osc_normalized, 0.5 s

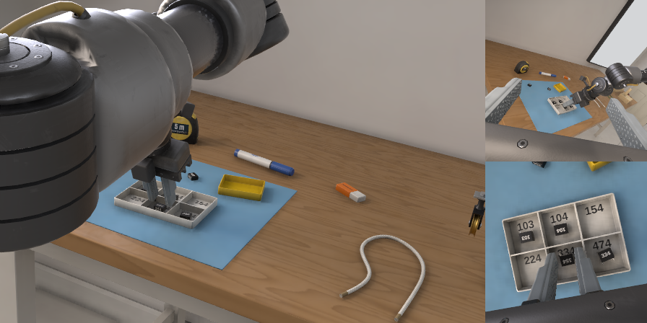R 663 -68 29, 38 -1 -93, -1 -100 0, 23. L 508 321 288, 67 -74 -7, -69 -66 31, 110. Camera -209 -501 536, 87 29 -41, 36 -92 11

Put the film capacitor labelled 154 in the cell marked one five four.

[0.000, 0.002, -0.047, 0.000, 0.000, 0.000, 0.59, 0.000, 0.000, 0.000, 0.000, 0.000, 0.000, -1.00]
